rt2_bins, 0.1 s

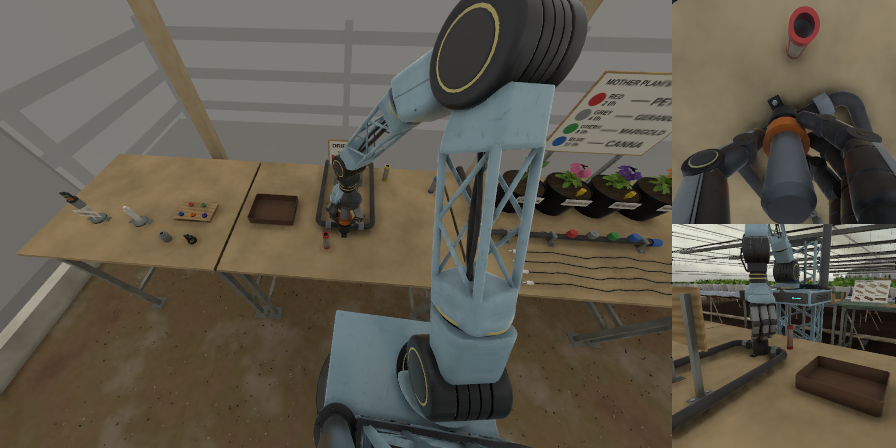R 578 246 82, 1 0 -100, 48 88 0, 51, tips 0 -35 175, 30 24 176, 0 39 179, -30 24 176. Camera 12 213 817, 58 8 -81, 13 -99 0

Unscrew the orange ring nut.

0 128 128 128 128 128 167 195 128 128 128 128 128 128 128 128 128 128 128 128
